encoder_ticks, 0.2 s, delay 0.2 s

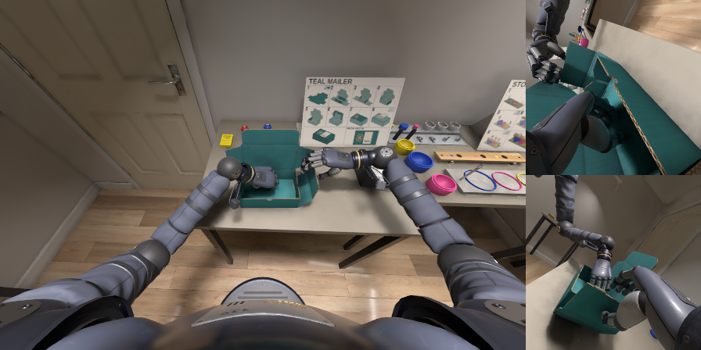R joints 25 42 -24 88 119 -71 -79, 499 -168 118, 7 61 -79, 6 79 62, 47, tips 15 17 125, 21 79 126, 4 80 125, -12 80 122, -27 82 109. L joints 26 14 -38 98 43 -69 -60, 514 -8 20, 42 -1 -91, 5 100 1, 26, tips 15 -26 124, 21 -67 125, 4 -67 126, -13 -68 122, -27 -69 109. Torso joints 702. Base. Head 0 53. Camera 122 0 606, 61 0 -80, 0 -100 0
2336,2530,1775,3044,3403,1236,1150,47,15,17,125,21,79,126,4,80,125,-12,80,122,-27,82,109,2341,2203,1611,3165,2539,1263,1371,26,15,-26,124,21,-67,125,4,-67,126,-13,-68,122,-27,-69,109,702,0,0,2048,2048,2648

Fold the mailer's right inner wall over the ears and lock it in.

2326,2587,1809,3022,3423,1211,1096,50,15,14,124,21,80,125,4,80,125,-12,80,122,-27,82,109,2339,2199,1604,3149,2532,1267,1368,33,15,-27,125,23,-81,127,4,-68,126,-13,-68,122,-27,-69,109,703,0,0,2048,2049,2648
